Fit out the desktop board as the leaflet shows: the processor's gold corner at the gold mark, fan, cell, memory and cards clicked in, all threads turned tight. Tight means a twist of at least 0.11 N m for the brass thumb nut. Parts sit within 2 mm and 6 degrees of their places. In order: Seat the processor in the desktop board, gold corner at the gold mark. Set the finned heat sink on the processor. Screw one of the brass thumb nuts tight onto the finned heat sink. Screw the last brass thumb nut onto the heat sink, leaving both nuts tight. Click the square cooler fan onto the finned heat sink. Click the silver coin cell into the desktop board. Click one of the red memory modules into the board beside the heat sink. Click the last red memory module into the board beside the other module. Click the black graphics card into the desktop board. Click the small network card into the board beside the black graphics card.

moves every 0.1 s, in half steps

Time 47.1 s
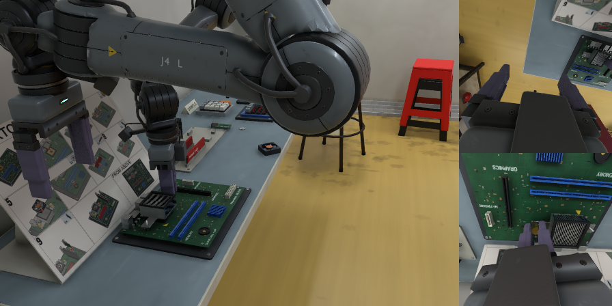C526 R460631468500600500483500402014e494537535 L438577390500600500527500596094e521535358

R500500498500610500500
R500500498500610500500
R500500498500610500500
R500500498498610500500
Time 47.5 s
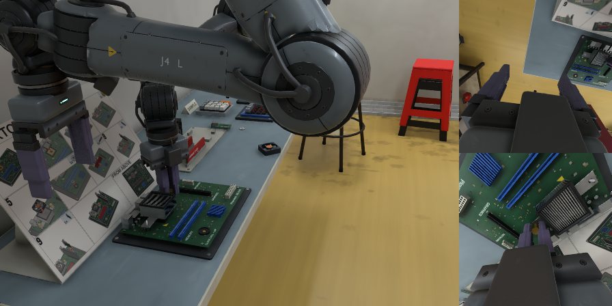C526 R460631468500600500416500447014e508542530 L438577390500600500527500596094e521535358

R500500498498610500500
R500500498500610500500
R500500498500610500500
R500500498500610500500
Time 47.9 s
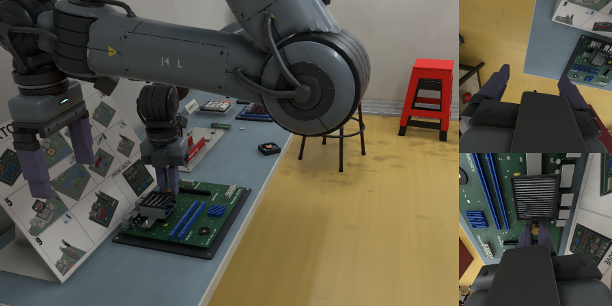C526 R460631468500600500401500516014e521544523 L438577390500600500527500596094e521535358

R500500498500610500500
R500500498500610500500
R500500498500610500500
R500500498500610500500
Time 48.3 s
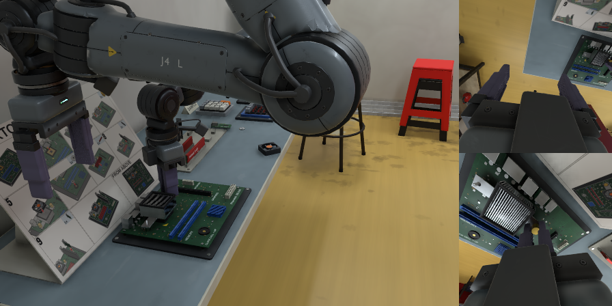C526 R460631468500600501455499589014e531545515 L438577390500600500527500596094e521535358

R500500498498610500500
R500500500498610500500
R500500500500610500500
R500500500500610500500
